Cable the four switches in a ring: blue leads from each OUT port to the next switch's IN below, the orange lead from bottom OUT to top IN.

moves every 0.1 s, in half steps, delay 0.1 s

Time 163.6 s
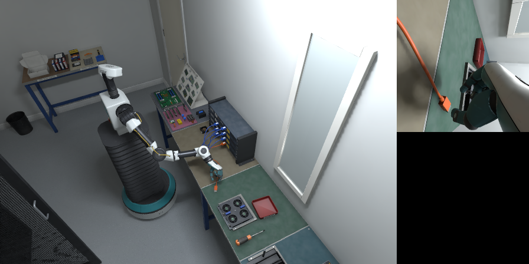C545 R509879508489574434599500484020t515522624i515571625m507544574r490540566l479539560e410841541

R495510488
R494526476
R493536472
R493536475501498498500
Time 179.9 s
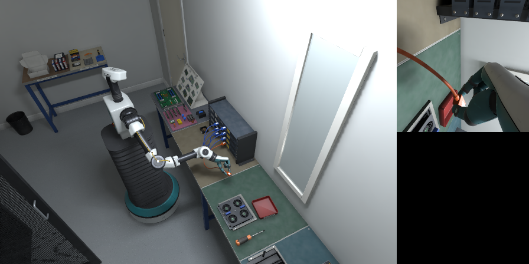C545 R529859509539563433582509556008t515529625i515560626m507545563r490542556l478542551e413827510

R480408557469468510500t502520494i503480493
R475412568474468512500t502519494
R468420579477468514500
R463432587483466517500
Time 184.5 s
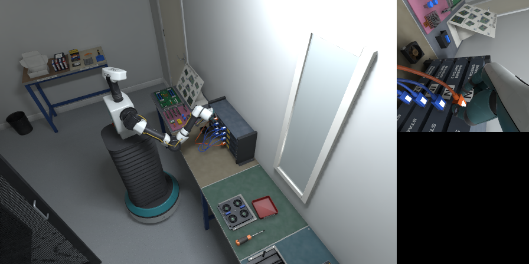C545 R510832616554581525460498592007t516530625i515560626m507545563r490543556l478542551e436836560

R526496510
R528496511t501533485m500500499
R523498510
Rt501533486i506464481
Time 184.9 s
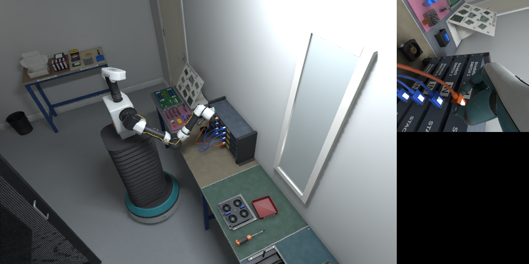C545 R513832617553581525460498592006t518531624i517560627m507545563r490543556l478542551e437834564

hold
hold
hold
R509498505
R502498501
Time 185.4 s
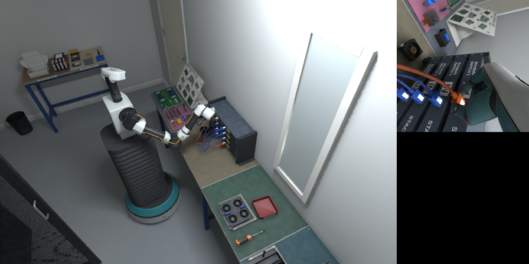C545 R513831617553581525460498592006t519531624i517560626m507545562r490543556l478542551e438834565

R496500499
R490498499
hold
R494496500t503531487i506467483
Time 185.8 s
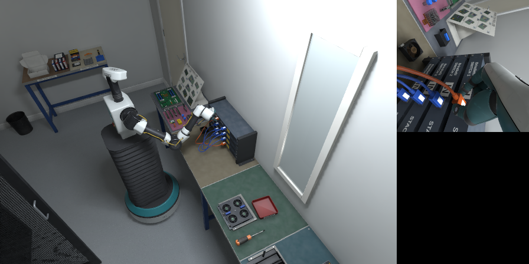C545 R512832617554581525460498592006t517531624i516560626m507545562r490543556l478542551e437835562

Rt502526490i505471487
Rt502519494i504478492m500501500r500501499l500500499
Rt501514496i502484495r500500499
Rt500505499i499494498m499500500l501500500
R493498499t499499500i497501500m500499500r500500501l500500501
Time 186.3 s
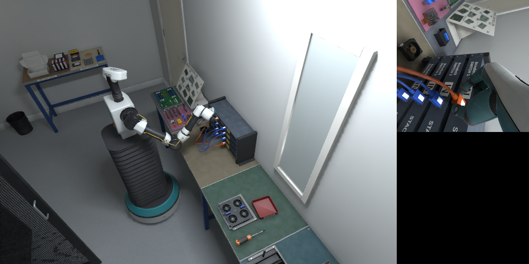C545 R512832617554580525461498592008t517530625i519561627m507545562r490543555l478542550e436835562

Rt500497500i499503500
Rt501496499i500504499
Rt500490499i499511498m500499505r500498504l500500502
Rt499495500i499508499m500499504r500499504l501498505
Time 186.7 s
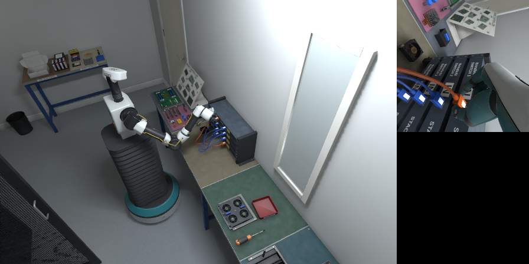C545 R512832616554581525461498592012t516527624i515564627m507544562r490543556l477542551e436835561

Rt499498500m499499509r500498506l502497504
Ri501500500r500500504l501498505
Ri501499500m500500503r500500502l500500503
R496496502i500499500m500500502r500500502l500500503
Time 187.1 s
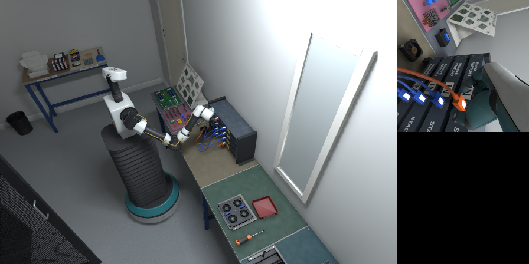C545 R512832616554581525461498592020t515522624i515572626m506543571r490541563l479539556e436835561

Rt500501500m500500502
Rr500500502
R494494500t500497501i500503500m500501502r500499501
R486476495r500499501
R477456490t500494500i500505500r500499501
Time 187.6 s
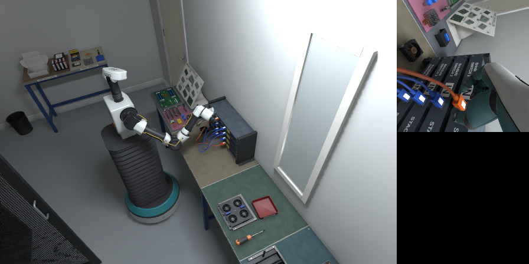C545 R512832616554581525461498592019t516523624i515571626m506543573r490541565l478539559e436835561

R467436487504500493500t500493500i500506500
R459424483506500487500t500496500i500504500
R453418480507500480500t500497500i500503500
R455416482510500477500t500498500i500502500
